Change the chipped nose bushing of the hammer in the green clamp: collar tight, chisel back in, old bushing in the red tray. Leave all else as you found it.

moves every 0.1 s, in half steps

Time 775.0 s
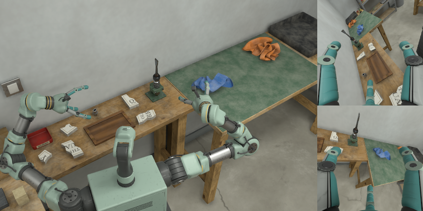C545 R547787551489546588599504510142t500418647i571541647m429541647e600812501 L412788540579546540541508409142t500582647i571459647m429459647e341812475

R499498496 L499498496
R499492496 L499492496
R499480496e500484500 L499482496e501484502
R501464497e500468500 L499464496e500466500
R501446496e500450500 L499446498e501450502
R499434496e501436497 L499434496e503440503
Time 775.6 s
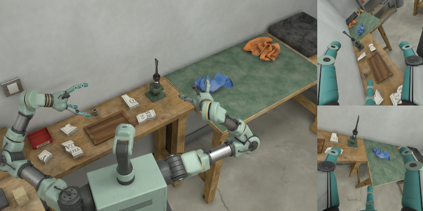C545 R547783551489546588599504510142t500418647i571541647m429541647e600807500 L412783540579546540541508409142t500582647i571459647m429459647e341807475

R499432496e501432497 L499432496e503438503
R499436496e501438497 L499436496e501440502
R499444498e500448500 L499444498e501448502
R499448498e500452500 L499448498e501452502
R499452498e499456503 L499454498e501456502
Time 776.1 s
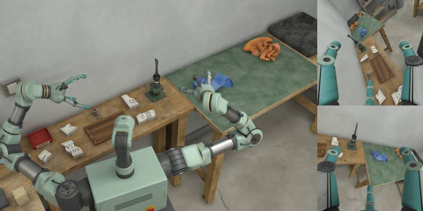C545 R547770551489546588599504510142t500418647i571541647m429541647e600794500 L412770540579546540541508409142t500582647i571459647m429459647e342795476

R499452496e500454500 L499452496e500456500
R499456496e499460503 L499458496e500460500
R499468496e497474505 L499468496e499470498
L499484496
hold
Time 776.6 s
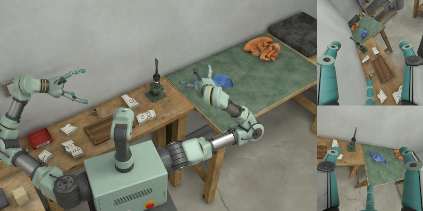C545 R547762551489546588599504510142t500418647i571541647m429541647e600787501 L412763540579546540541508409142t500582647i571459647m429459647e341787475

hold
hold
R501496496
hold
L499496496 B500499500
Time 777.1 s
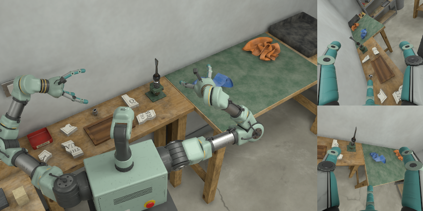C545 R547763551489546588599504510142t500418647i571541647m429541647e600787501 L412763540579546540541508409142t500582647i571459647m429459647e341787475

B503495498
B509487495
B515478492
B521469489
B526461486
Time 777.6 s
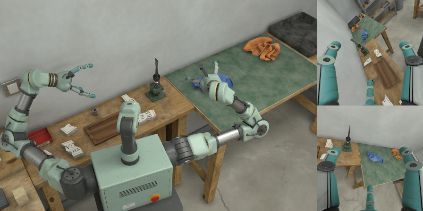C545 R557762559492546589600504508142t500418647i571541647m429541647e608787506 L422763552580546538539508408142t500582647i571459647m429459647e349787487

B530455484
B532450482
B534447480
B536444479
B537443479
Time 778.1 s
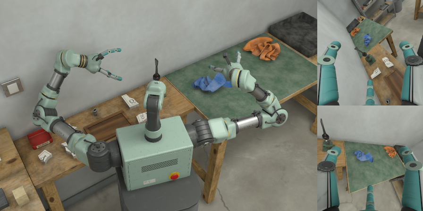C545 R586762579498546589600504500142t500418647i571541647m429541647e632787523 L451763582583546532532508406142t500582647i571459647m429459647e372787521

B537444480
B535447481
B533450482
B530455484
B525462486
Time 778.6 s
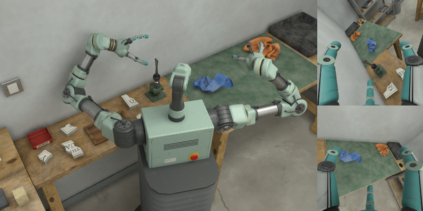C545 R616763598504546589600504494142t500418647i571541647m429541647e658787538 L481763610585547526525508404142t500582647i571459647m429459647e398787554

B520469488
B515477491
B510486495
hold
hold
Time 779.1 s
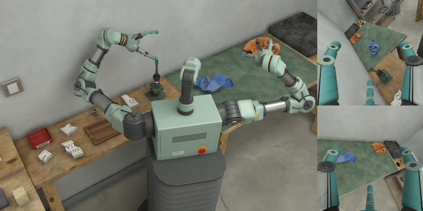C545 R625763603506546589600504492142t500418647i571541647m429541647e668786543 L491763618585546524523508403142t500582647i571459647m429459647e409787566

hold
hold
hold
hold
hold
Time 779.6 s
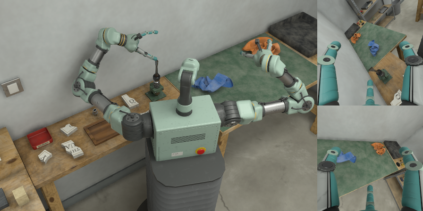C545 R625763603506546589600504492142t500418647i571541647m429541647e668787543 L491763618585546524523508403142t500582647i571459647m429459647e409787567

hold
hold
hold
hold
hold
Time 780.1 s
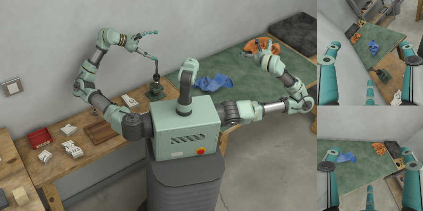C545 R625762602506546589600504492142t500418647i571541647m429541647e668787543 L491763617585546524523508403142t500582647i571459647m429459647e409787567

hold
hold
Re497504511
hold
Re494506521
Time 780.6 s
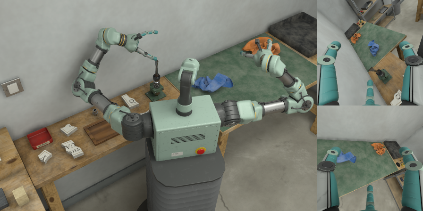C545 R625762602506546589600504492142t500418647i571541647m429541647e667788544 L491763617585546524523508403142t500582647i571459647m429459647e409787567

Re495510523
Re493510525
Re493510525
Re491508526
Rt500501500i499500500m501500500e491508526 Lt500499500i499500500m501501500
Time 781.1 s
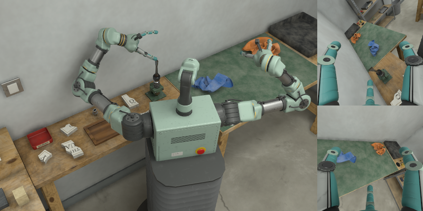C545 R625763602506546589600504492142t500418647i571541647m429541647e666789549 L491763617585546524523508403142t500582647i571459647m429459647e409787567

R494496502498500501500t500509500i492496500m508496500 L497500497t500491500i492505500m508505500
R488494510495502504500t500512500i490494500m510494500 L495506497501498502500t500488500i490506500m510506500
R484492516493504504500t500511500i491494500m509494500 L496510499499496504500t500489500i490506500m510505500
R483490518492504507500t500508499i491495499m509495499 L494512500500496506500t500492500i491505500m509505500
R483492520492504507500t500506500i491495500m509495500e502462493 L494512500500496506500t500494500i490506500m510505500e497498499
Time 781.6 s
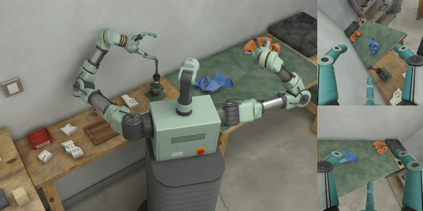C545 R623762605506549587599506490119t500432647i558534647m442534647e666785551 L490765618584548525525508403119t500568647i559466647m442466647e408787566

R481492521492502507500t500505500i491495500m509495500 L494512500500496506500t500495500i490506500m510506500
R480494523490504507500t500506500i490494500m510494500e495466510 L494514500500494508500t500495500i490505500m509506500e497500499
R468492531488506510500t500507500i490494500m510494500 L492520502499494511500t500493500i490506500m510506500e495498497
R456490541483506514500t500508500i490494500m510494500 L490526503500492513500t500492500i490506500m510506500
R438488549481508514500t500508500i490494500m510494500 L487532504498490513500t500492500i490506500m510506500
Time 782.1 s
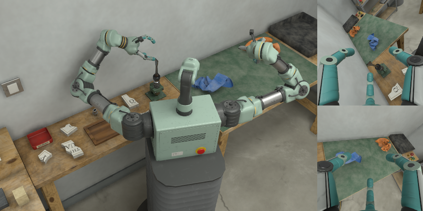C545 R617761612505558581598513485087t500444647i542524647m458524647e663777556 L489770619579554529528510405086t500556647i542476647m458476647e407786565

R423490554478508515500t500508500i490494500m510494500e446440588 L483536505498488515500t500492500i491505500m510505500
R410492553478510515500t500508500i495497500m505497500e442432581 L480540504498486520500t500491500i496502500m504502500
R405496551476510518500t500509500i495497500m505497500e438436576 L480540502500486521500t500492500i496502500m504502500
R401498546478510517500t500512500i496498500m504498500e433440573 L479538500498486521500t500489500
R398502542478510517500t500502500i496498499m504498499e434448569 L477538499498486521500t500496499i491505498m509505498
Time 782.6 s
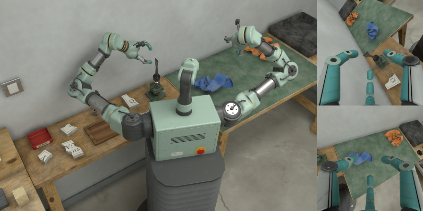C545 R600761623503570571595521476065t500457647i534520647m466519647e651764573 L485778620569564535535513407067t500544647i535480647m465480647e405785563

R397506539479508515500t500508498i487492496m513492496e430452564 L475540500498486520500t500498500i499501500m501501500
R396510535481508514500t500502500i499499500m501499500e431458560 L473540500498486520500t500497500
R394512529481508514500t500510498i491495498m509495498e429462556 L473538500500486521500
R393514525483508514500t500501501i506503502m494503502e428464552 L472534498498486521500
R393516521483506514500i505503501m495503501e425468549 L472532496498486521500
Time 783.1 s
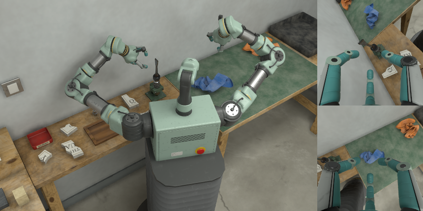C545 R578764630499580560591526467047t500465646i526515645m474515645e637754585 L479787621555573541542518411061t500539647i533481647m467481647e403784560

R393518519483506514500t500498501e426470544 L472532496498486521500
R394520516483506514500e427472540 L471532494498484521500
R393522513485506513500e423480541 L468530493500484521500
R394524510485506513500e418496547 L468528493500486519500
R393526506485506513500 L468528491498486520500
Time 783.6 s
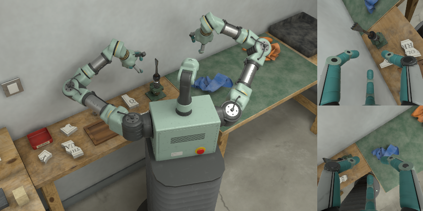C545 R553769634494587549586530458057t500463647i532518646m468518646e621749594 L472795620537581545549524416061t500539647i533481647m467481647e401781558

R394528504485506513500 L468526491498486520500
R396530501485506513500 L465524490498486521500
R397530499487506511500 L465522490498486521500
R396532495487506511500 L467522487498486521500
R397532492487506511500 L466520485498486521500
